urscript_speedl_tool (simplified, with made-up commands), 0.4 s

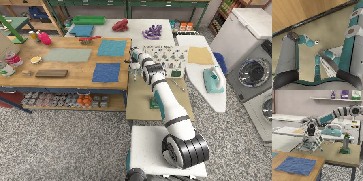R -2 842 752, 5 100 2, 97 -5 26, 43, tips 0 -29 133, 112 -36 130, 17 24 133, -17 24 133, -112 -37 130. Base. Camera 887, 0 84 54, 100 0 0

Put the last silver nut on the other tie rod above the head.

speedl(in_tool([-0.002, -0.006, 0.067, -0.08, -0.01, 0.06]), a=5)
rq_move(211)
set_thumb([0.000, 0.017, 0.000])
set_index([-0.002, 0.002, 0.002])
set_middle([-0.011, -0.014, 0.000])
set_ring([0.010, -0.014, 0.000])
set_little([0.000, 0.000, 0.000])
set_base([0.000, 0.000, 0.000])
